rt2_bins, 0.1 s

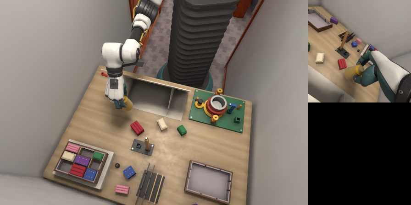R 580 -518 221, -3 9 -100, 96 -26 -5, 33, tips 15 22 124, 24 70 125, 6 70 125, -10 43 56, -22 42 51. Base. Camera 966 -429 953, -44 5 -90, 13 99 -1

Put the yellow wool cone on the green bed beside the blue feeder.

0 128 128 128 128 128 128 207 128 128 128 128 128 128 128 128 128 128 128 128 128 128 128 128 128 128
